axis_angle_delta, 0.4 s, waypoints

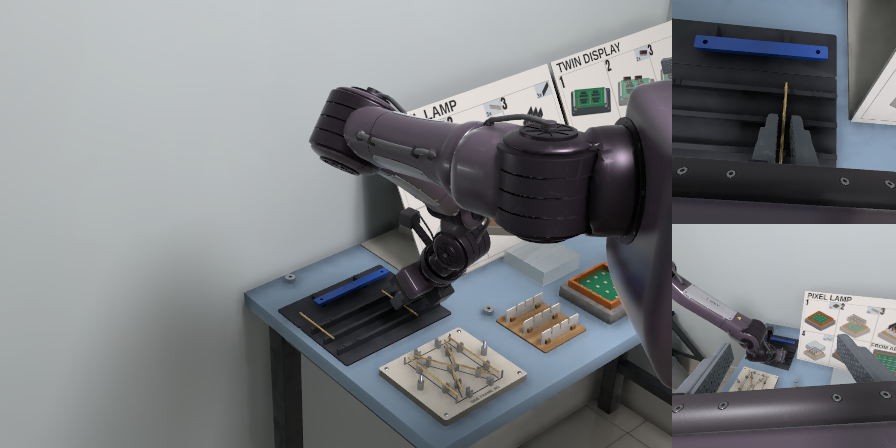R 429 -11 463, 49 79 -37, 85 -53 -2, 110. L 560 305 25, 48 35 -81, 58 -81 0, 13. Base. Camera -803 468 991, 86 -3 -51, -4 -100 0

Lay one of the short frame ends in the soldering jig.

right position: 0.0 0.0 0.0
left position: 0.0 0.0 0.0; rotation: -0.38 -0.78 0.50 0.1; gripper: 0.0
base: 0.0 0.0 0.0
